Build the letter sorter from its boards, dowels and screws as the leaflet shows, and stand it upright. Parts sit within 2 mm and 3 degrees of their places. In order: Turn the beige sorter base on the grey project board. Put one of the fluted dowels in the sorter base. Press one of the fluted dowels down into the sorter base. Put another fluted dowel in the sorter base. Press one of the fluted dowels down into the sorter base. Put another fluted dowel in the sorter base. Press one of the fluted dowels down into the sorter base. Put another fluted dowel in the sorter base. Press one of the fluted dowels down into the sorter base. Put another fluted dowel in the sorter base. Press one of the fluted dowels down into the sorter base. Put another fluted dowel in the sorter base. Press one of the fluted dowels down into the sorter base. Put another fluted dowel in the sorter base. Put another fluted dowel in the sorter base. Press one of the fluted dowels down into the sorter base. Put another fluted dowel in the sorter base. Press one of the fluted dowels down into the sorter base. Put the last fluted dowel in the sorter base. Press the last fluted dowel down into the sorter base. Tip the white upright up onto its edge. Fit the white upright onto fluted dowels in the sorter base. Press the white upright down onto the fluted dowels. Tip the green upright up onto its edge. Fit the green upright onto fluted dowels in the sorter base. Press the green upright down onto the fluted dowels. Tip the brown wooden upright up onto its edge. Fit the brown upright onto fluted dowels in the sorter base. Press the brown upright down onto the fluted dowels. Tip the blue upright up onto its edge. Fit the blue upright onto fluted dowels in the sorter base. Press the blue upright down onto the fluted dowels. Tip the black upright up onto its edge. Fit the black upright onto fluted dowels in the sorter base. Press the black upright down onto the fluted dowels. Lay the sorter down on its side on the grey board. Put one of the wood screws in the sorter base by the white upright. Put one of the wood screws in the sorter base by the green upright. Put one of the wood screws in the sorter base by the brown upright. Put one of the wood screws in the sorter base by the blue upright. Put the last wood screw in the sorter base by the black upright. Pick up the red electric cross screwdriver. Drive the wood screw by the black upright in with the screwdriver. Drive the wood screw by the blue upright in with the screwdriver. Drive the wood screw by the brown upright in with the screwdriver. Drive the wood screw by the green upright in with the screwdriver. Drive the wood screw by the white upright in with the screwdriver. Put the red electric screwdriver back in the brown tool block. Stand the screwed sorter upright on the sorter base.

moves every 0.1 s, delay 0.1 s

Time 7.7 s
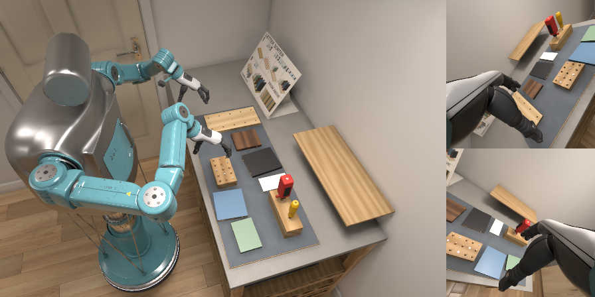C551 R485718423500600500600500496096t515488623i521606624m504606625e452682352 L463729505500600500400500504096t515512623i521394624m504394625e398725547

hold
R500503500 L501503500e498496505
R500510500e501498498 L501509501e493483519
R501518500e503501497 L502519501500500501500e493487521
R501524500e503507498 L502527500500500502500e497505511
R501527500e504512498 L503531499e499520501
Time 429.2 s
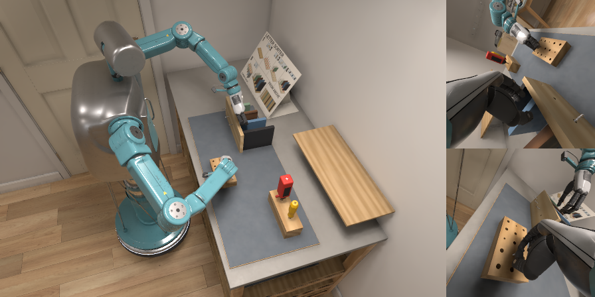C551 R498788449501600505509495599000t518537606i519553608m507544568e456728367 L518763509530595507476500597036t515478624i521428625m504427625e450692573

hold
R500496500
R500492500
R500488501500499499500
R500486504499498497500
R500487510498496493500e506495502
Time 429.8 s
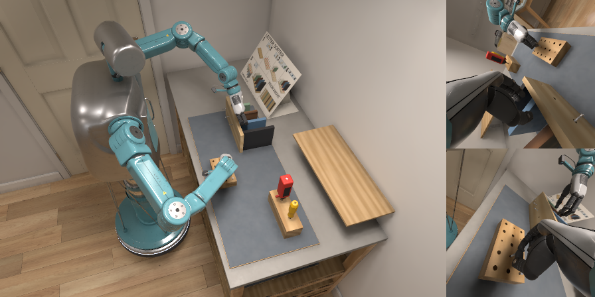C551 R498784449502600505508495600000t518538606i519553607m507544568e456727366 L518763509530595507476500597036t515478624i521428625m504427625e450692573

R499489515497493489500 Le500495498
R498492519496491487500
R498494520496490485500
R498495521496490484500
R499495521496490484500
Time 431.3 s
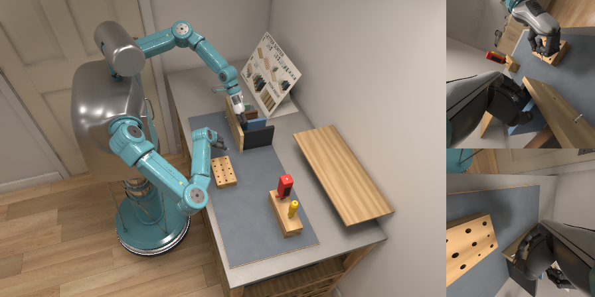C551 R499777480573568504467530590000t518538606i519553607m507544568e468737386 L518763509530595507476500597036t515478624i521428625m504427625e450691573

R500503520495490484500
R500504519496490484500
R499506519496490484500
R499507519496490484500
R500510519496491485500
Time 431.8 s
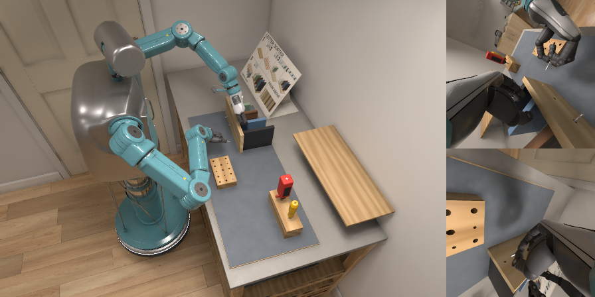C551 R499778491588545514463548580000t518538606i519553607m507544568e470743394 L518763509530595507476500597036t515478624i521428625m504427625e450691573

R500511519495490485500
R500511519495490484500
R500511519496490484500
R501510518496491486500
R502509516496492487500
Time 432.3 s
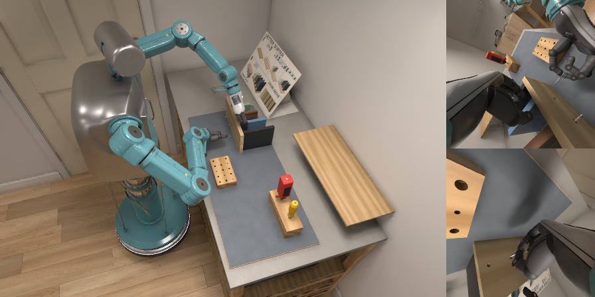C551 R500783501594521527466564569000t518538606i519553607m507544568e470748402 L518763509530595507476500597036t515478624i521428625m504427625e450691573

R505506512498494491500
R508504507499497495500
R509501504
R507500502
R504500501
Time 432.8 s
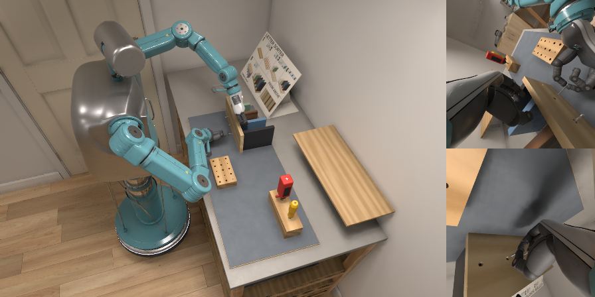C551 R503785506594511533469570564000t518538606i519553607m507544568e470750407 L518763509530595507476500597036t515478624i521428625m504427625e450691573

hold
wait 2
R502500500
R503500500
R504500500
R504500501
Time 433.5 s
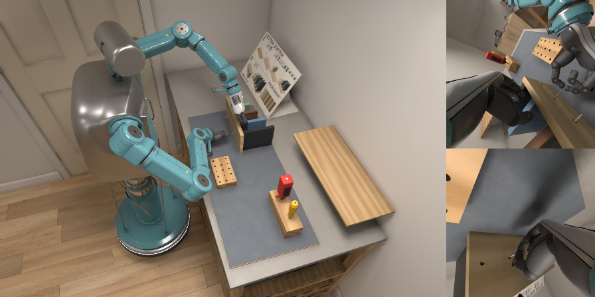C551 R504785506594511533469570564000t518538606i519553607m507544568e470749407 L518763509530595507476500597036t515478624i521428625m504427625e450691573

R504500501
R505500501
R505500501
R506500502
R506500502
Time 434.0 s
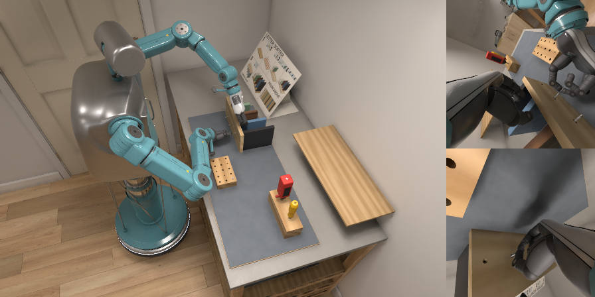C551 R507785507594511533469570564000t518538606i519553607m507544568e471748407 L518763509530595507476500597036t515478624i521428625m504427625e450691573

R505500502500501500500
R504500501
hold
Rt500501500
Ri500499500
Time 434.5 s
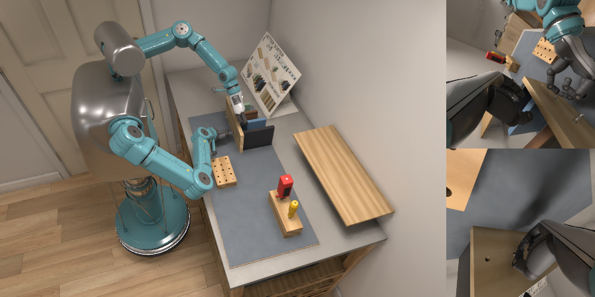C551 R509785508594511532470570565000t518538606i519553607m507544568e472748408 L518763509530595507476500597036t515478624i521428625m504427625e450691573

Rt500499500i500501500
Rt500498500i500502500
Rt500498500i500502500
Rt500497500i500503500
Rt500493500i499508500m500500502
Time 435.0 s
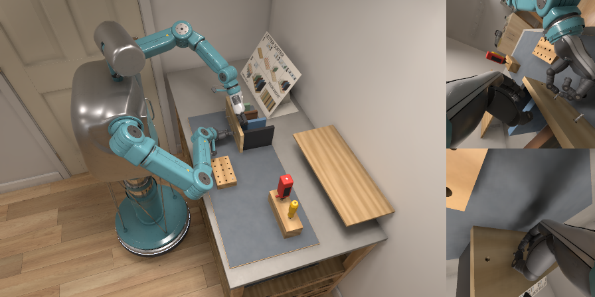C551 R509785508594511532470570565000t518536606i519554608m507544568e472748408 L518763509530595507476500597036t515478624i521428625m504427625e450691573

Rt500495500i499508500
Rm500500505
hold
R498500500m500500504
R490500498
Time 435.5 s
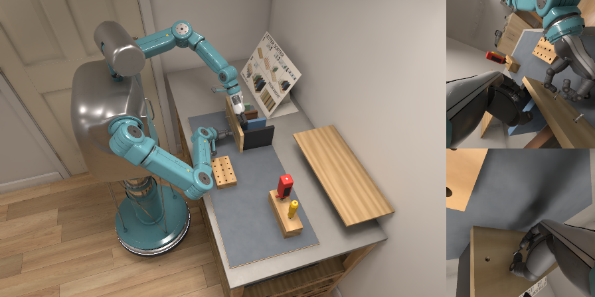C551 R509785508594511532470570565008t517530606i518563608m507544572e472748408 L518763509530595507476500597036t515478624i521428625m504427625e450691573

R483500497
R487503499t500500501
R494506502
R499508505
R500509506
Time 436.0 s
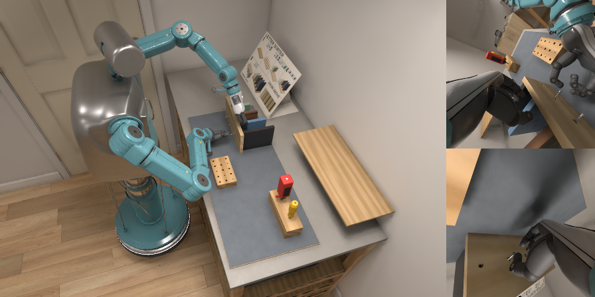C551 R504786507594511533470570565008t518530607i518563608m507544574e470750408 L518763509530595507476500597036t515478624i521428625m504427625e450691573

R502506504
R503502502e503497503
R503500501
R502500501
R502499500
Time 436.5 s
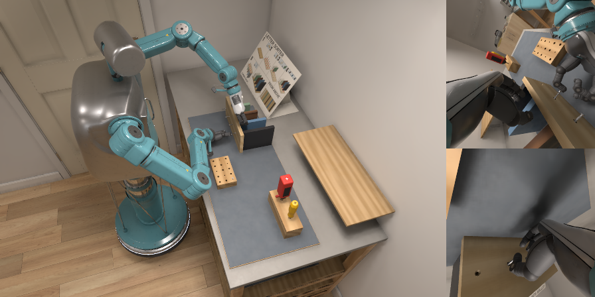C551 R505788509594511532470570565008t518530607i518563608m507544574e470751410 L518763509530595507476500597036t515478624i521428625m504427625e450691573

hold
R501498500
hold
R501498500
hold
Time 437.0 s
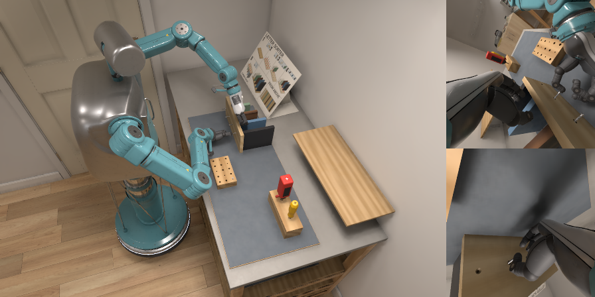C551 R505788509594511532470570565008t518530607i518563608m507544574e470750410 L518763509530595507476500597036t515478624i521428625m504427625e450691573

hold
R501501500
hold
hold
R500500501
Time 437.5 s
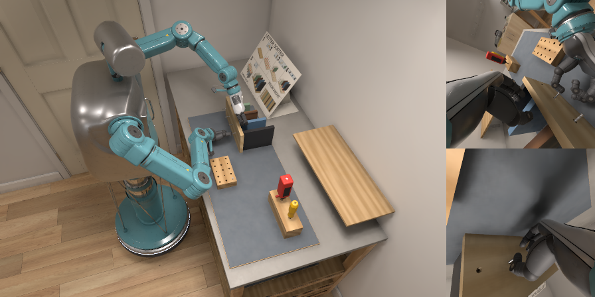C551 R506787509594511532470570565008t517530607i518563608m507544574e470750410 L518763509530595507476500597036t515478624i521428625m504427625e450691573

R500500502
R501500501
hold
R502500499
R501500499
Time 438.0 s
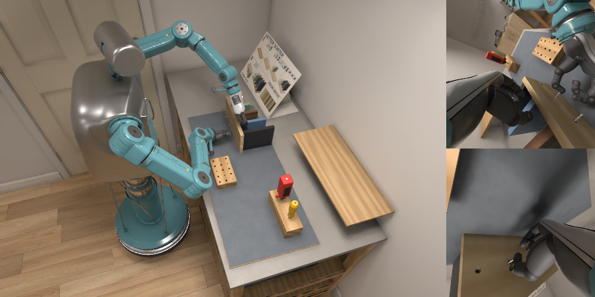C551 R506788510594511532470570565008t517531607i518563608m507544574e470750411 L518763509530595507476500597036t515478624i521428625m504427625e450691573

R499500499t500499500
R496501499
R492501498
R489500498
R490499498
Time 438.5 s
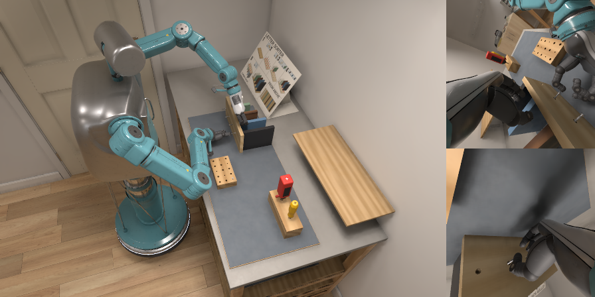C551 R504788509594511532470570565009t517530606i518563608m507544574e470751410 L518763509530595507476500597036t515478624i521428625m504427625e450691573

R494500498
R497500499
hold
hold
hold
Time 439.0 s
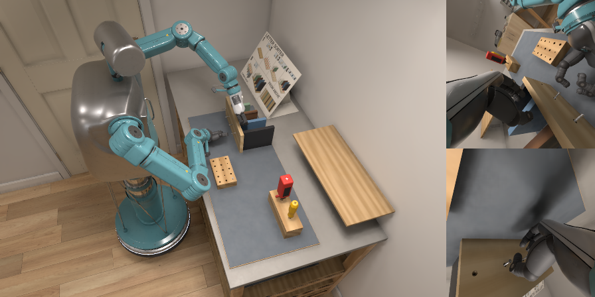C551 R501787508594511532470570565009t517530606i518563608m507544574e469751409 L518763509530595507476500597036t515478624i521428625m504427625e450691573

R500499497501501502500 L501496495
R501497493501503505500 L502492490
R501495487502505509500 L504491482
R502493483504507512500 L506494476
R503491479505509514500 L507500474501500500500
R503491478504510515500 L506506477
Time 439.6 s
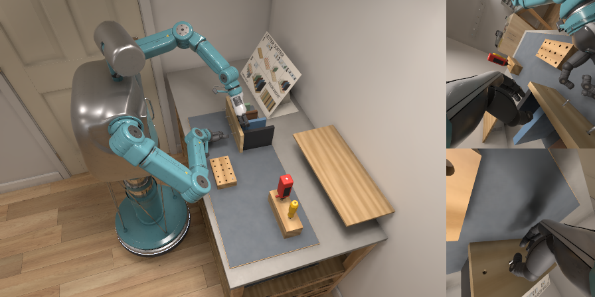C551 R502786503594521527466564569009t517530606i518563608m507544574e469750405 L520760502530595507476500597036t515478624i521428625m504427625e452690567

R503490478504510515500 L504508484
R504491478504510516500 L502507491
R504492478505510516500 L501504496
R504493478505510515500
R504495477504510515500
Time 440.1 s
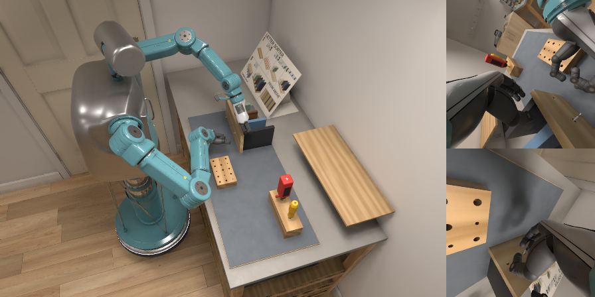C551 R503782491588546513464547580009t517530606i518563608m507544574e470744396 L522763494530595508476499597036t515478624i521428625m504427625e455692560

R504496477504509516500
R504497477505509516500
R504498478505510515500
R504499477504510515500
R504499477504510516500
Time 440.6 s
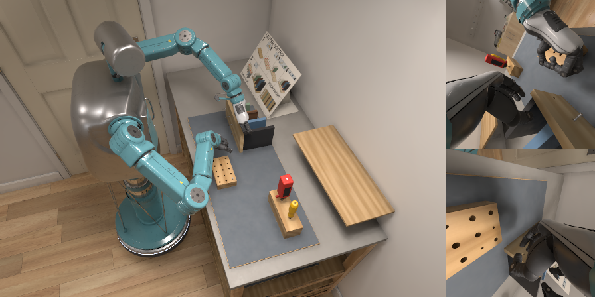C551 R504781478573568504468530590009t517530606i518563608m507544574e468738386 L522763494530595508476500597036t515478624i521428625m504427625e455692560

R505498477505510516500
R505499477505509515500
R505499477504509515500
R505500477504510516500
R504502477504510516500
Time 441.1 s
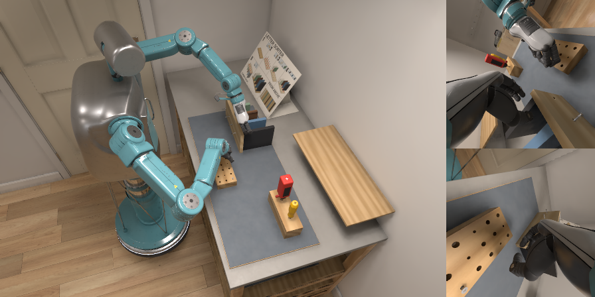C551 R506781466551586499478515596009t517530606i518563608m507544574e465731377 L522763494530595508476500597036t515478624i521428625m504427625e455692560

R504504476505509516500
R505504476505509515500
R505505476504510515500
R505506476504510516500
R505506476504510516500
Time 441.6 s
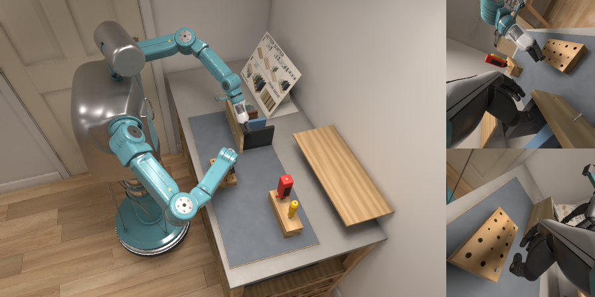C551 R507783453525597500493502600009t517530606i518563608m507544574e461727370 L522763494530595508476500597036t515478624i521428625m504427625e455692560

R504507479504508514500
R504508482504507511500
R503510487502505508500
R501511493501503504500
R500510498
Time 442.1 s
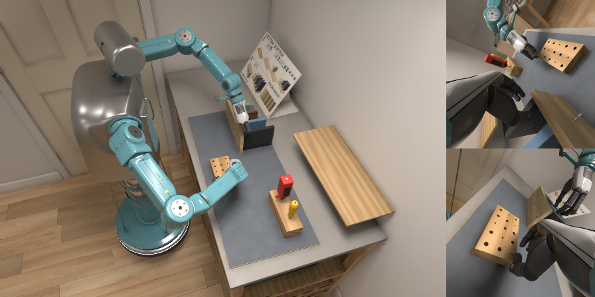C551 R508787443502600505508495600009t517530606i518563608m507544574e458727368 L522763494530595508476500597036t515478624i521428625m504427625e455692560

R500507499e502499501
R500504500
hold
R500500500500500501500
hold
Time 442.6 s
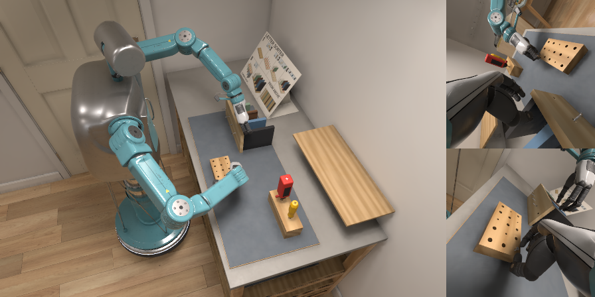C551 R508790442501600505509495599009t517530606i518563608m507544574e458727368 L522763494530595508476500597036t515478624i521428625m504427625e455692560

R500500500500500500500
R499500501
R498501503
R497503503
R498505502
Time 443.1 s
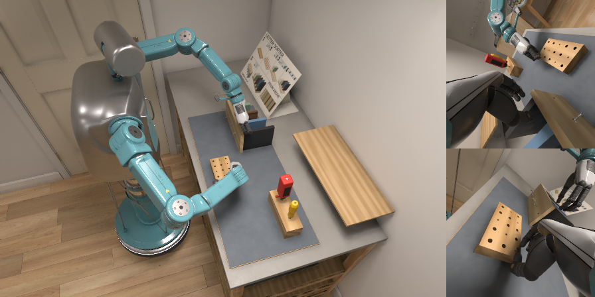C551 R508790443501600505509495599009t517530606i518563608m507544574e459727368 L522763494530595508476500597036t515478624i521428625m504427625e455692560

R499506501
R500506501
R500504500
hold
Rt500503500i500497500
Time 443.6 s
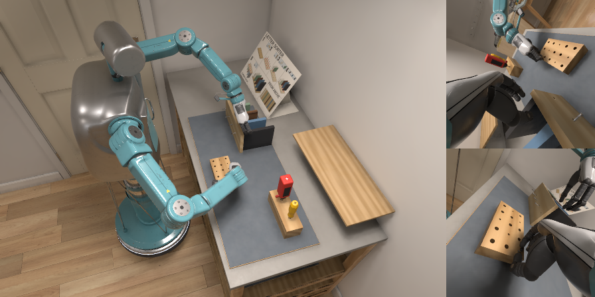C551 R507793444501600505509495599009t518530606i518563608m507544574e459728369 L522763494530595508476500597036t515478624i521428625m504427625e455692560

Rt500505500i500495500
Ri500495500
Ri501495500
Ri501495500
Rt500502500i500495500
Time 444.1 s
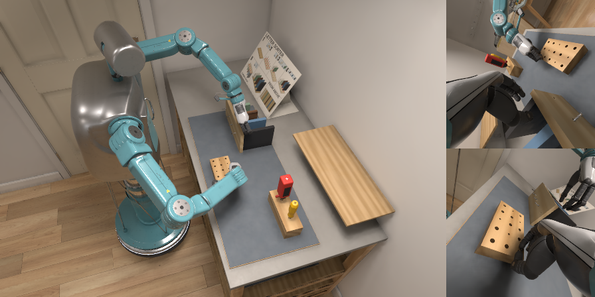C551 R507793444501600505509495599001t518535606i518558608m507544574e459728369 L522763494530595508476500597036t515478624i521428625m504427625e455692560

Ri500495500
Rt500499500i500499499
R499502499t501501499i501498498m500500498
Rt501502498m500500497
Rt501503499i501497499m500500497
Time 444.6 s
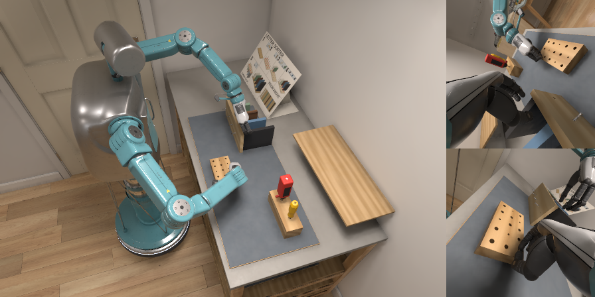C551 R507793444501600505509495599000t517535606i519555607m507544574e459728369 L522763494530595508476500597036t515478624i521428625m504427625e455692560

Rm500500497
Ri500498500m500500497
Rt500501500m500500497
Rt500502500i500498500m500500497
Rm500500497
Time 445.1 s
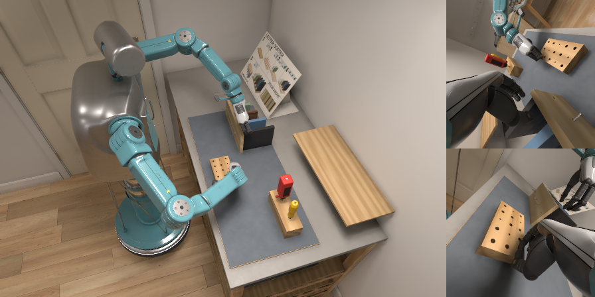C551 R507793444501600505509495599000t518537605i519553607m507544569e459728369 L522763494530595508476500597036t515478624i521428625m504427625e455692560

Ri500497499m500500497
Rt500503499
Rm500501499
hold
R501500500t500502500i500498500
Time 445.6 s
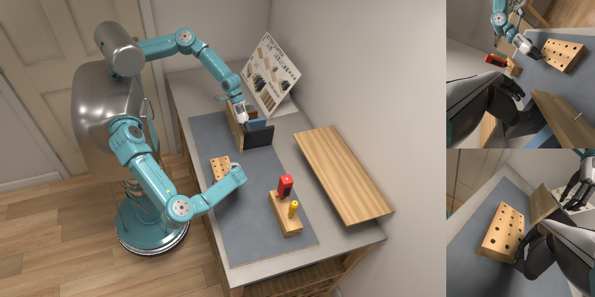C551 R507793444501600505509495599000t518537605i519553607m507544565e459728369 L522763494530595508476500597036t515478624i521428625m504427625e455692560

R501498500m500500501
R501496500500500501500t500501499
R500492500t500501499m500499502
R500489500
R500489500
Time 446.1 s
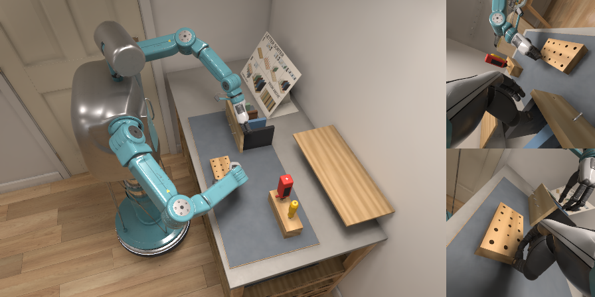C551 R507791444500600505509495599000t518537606i519553608m507544566e459728369 L522763494530595508476500597036t515478624i521428625m504427625e455692560

R500491499i500499499m500500501
R500495500
R500498500
hold
hold
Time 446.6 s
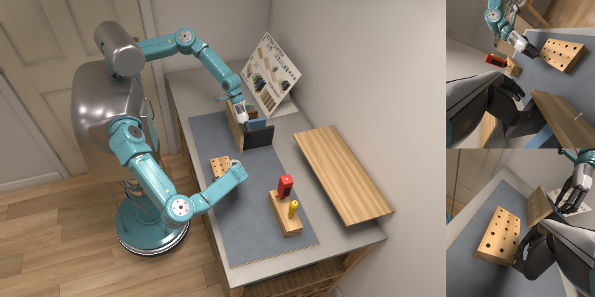C551 R507788444500600505509495599000t518537606i519553608m507544567e459726368 L522763494530595508476500597036t515478624i521428625m504427625e455692560

hold
hold
R500497500
R500493500
R500488502500499498500
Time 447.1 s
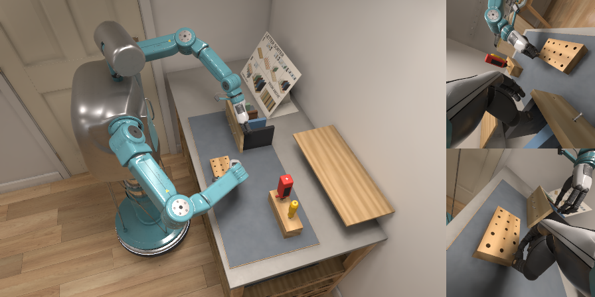C551 R507787444500600505509495599000t518537606i519553608m507544567e459726368 L522763494530595508476500597036t515478624i521428625m504427625e455692560

R500486504499498497500t500502499i500498499m500500501
R499489508498496493500
R497494512497494489500
R496498515496491486500
R496499517496490485500
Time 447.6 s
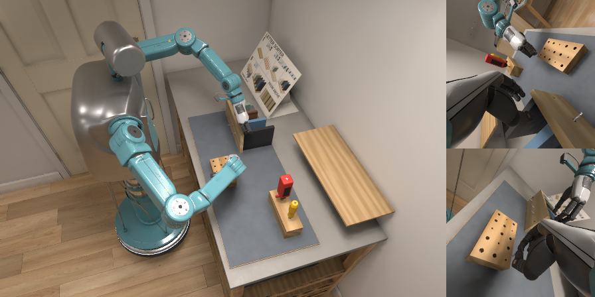C551 R507782447510599503503497600000t517537606i519553608m507544568e459724368 L522763494530595508476500597036t515478624i521428625m504427625e455692560

R496500518496490484500
R496501518496490484500
R497501517495490484500
R497501517495490484500
R496501518496491484500
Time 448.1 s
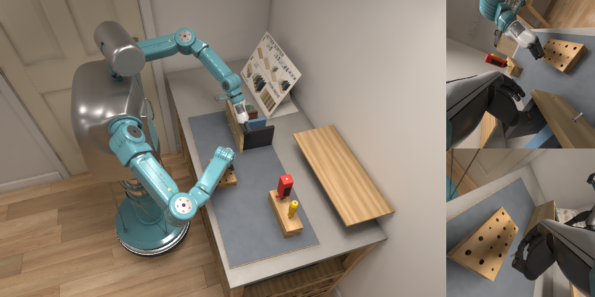C551 R506782456537593499485507599000t517537606i519553608m507544568e461727370 L522763494530595508476500597036t515478624i521428625m504427625e455692560

R496501517496491485500
R496501517496490485500
R497501517496490484500
R497502516495490484500
R496502516495490484500
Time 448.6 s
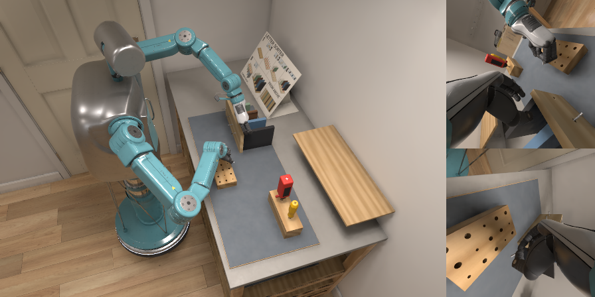C551 R506782465562578501472521594000t517537606i519553608m507544568e463732375 L522763494530595508476500597036t515478624i521428625m504427625e455692560

R497502517496490484500
R497502517496490484500
R497502516495490484500
R497502516495490484500
R497503516496490484500
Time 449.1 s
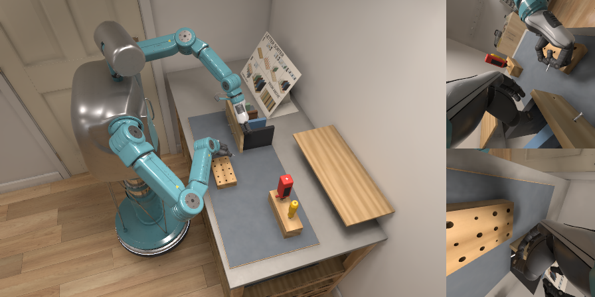C551 R505782474582557508464539585000t517537606i519553608m507544568e464738381 L522763494530595508476500597036t515478624i521428625m504427625e455692560

R498505516496491484500
R498506516496491485500
R498505516496490485500
R498505516495490484500e501507510
R498505515495490484500
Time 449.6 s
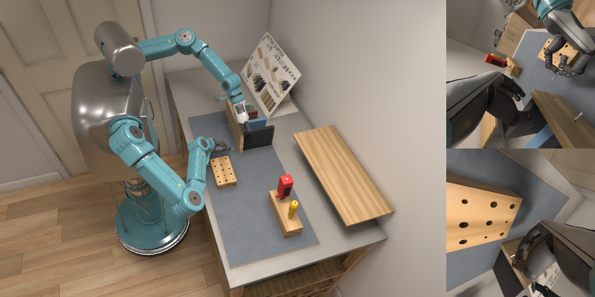C551 R504783483592533520463555575000t517537606i519553608m507544568e464744386 L522763494530595508476500597036t515478624i521428625m504427625e455692560

R499505515496491485500
R501505513497492487500
R505503510498494491500
R508501507498497495500
R508501504499499498500
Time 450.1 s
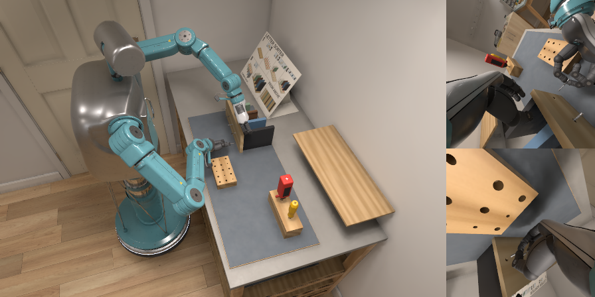C551 R505785491594512533468569565000t517537606i519553608m507544568e464747391 L522763494530595508476500597036t515478624i521428625m504427625e455692560

R506500502
R504500501
hold
hold
hold
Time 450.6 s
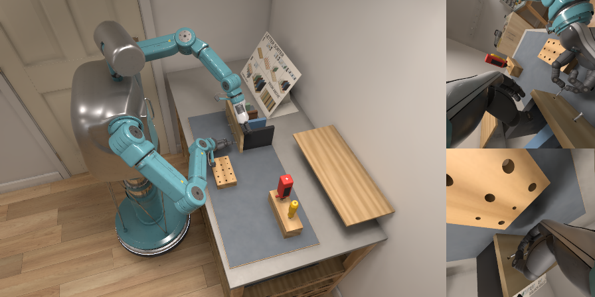C551 R507785492594510534469570564000t517537606i519553608m507544568e465747393 L522763494530595508476500597036t515478624i521428625m504427625e455692560

R500500499
R501500499
R503500500
R504500500
R504500501
R504500501
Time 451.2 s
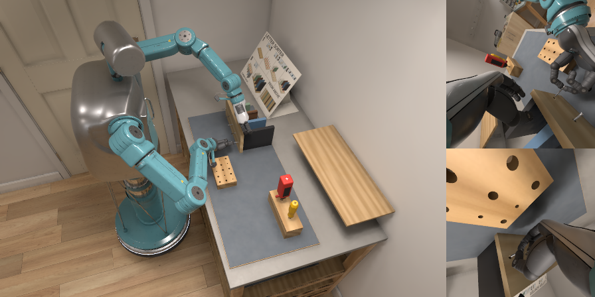C551 R509785492594510534469570564000t517537606i519553608m507544568e466747393 L522763494530595508476500597036t515478624i521428625m504427625e455692560

R505500501
R505500502
R506500502
R506500502
R505500501500501501500
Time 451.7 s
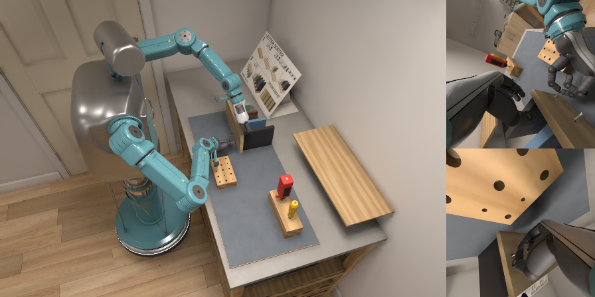C551 R511785493594510534469570564000t517537606i519553608m507544568e467746393 L522763494530595508476500597036t515478624i521428625m504427625e455692560

R503500501
hold
Ri500499500
Rt500501500
Rt500499500i500501500
